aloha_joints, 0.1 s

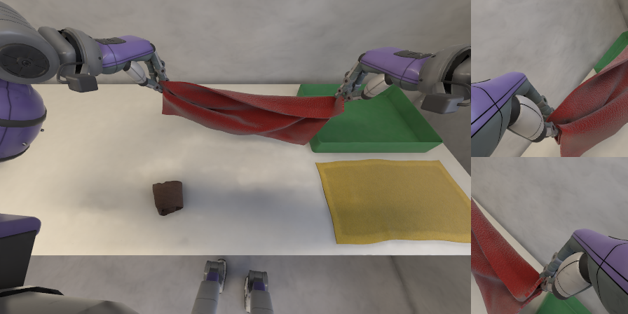R joints 45 65 -13 133 60 -64 25, 463 -209 315, 31 14 -94, 85 40 34, 0, tips 15 42 124, 22 54 127, 6 43 121, -13 47 122. L joints 42 58 -7 133 59 -69 20, 464 210 315, 31 -15 -94, -85 40 -34, 0, tips 13 -38 125, 22 -52 126, 6 -50 125, -13 -47 122. Torso joints 482. Base. Head 5 58. Camera 128 7 558, 53 5 -85, 9 -100 0
[0.741, 1.017, -0.117, 2.316, 1.035, -1.212, 0.351, 0.00, 0.013, -0.038, 0.125, 0.022, -0.052, 0.126, 0.006, -0.050, 0.125, -0.013, -0.047, 0.122, 0.790, 1.131, -0.223, 2.320, 1.046, -1.116, 0.429, 0.00, 0.015, 0.042, 0.124, 0.022, 0.054, 0.127, 0.006, 0.043, 0.121, -0.013, 0.047, 0.122, 0.482, 0.000, 0.000, 0.000, 0.088, 1.012]

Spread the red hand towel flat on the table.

[0.757, 1.008, -0.134, 2.301, 1.030, -1.215, 0.345, 0.00, 0.021, -0.082, 0.100, 0.018, -0.024, 0.111, 0.005, -0.038, 0.118, -0.013, -0.048, 0.122, 0.805, 1.118, -0.237, 2.305, 1.041, -1.120, 0.420, 0.00, 0.021, 0.079, 0.101, 0.018, 0.025, 0.112, 0.005, 0.041, 0.118, -0.012, 0.047, 0.122, 0.482, -0.033, -0.007, 0.069, 0.089, 1.011]
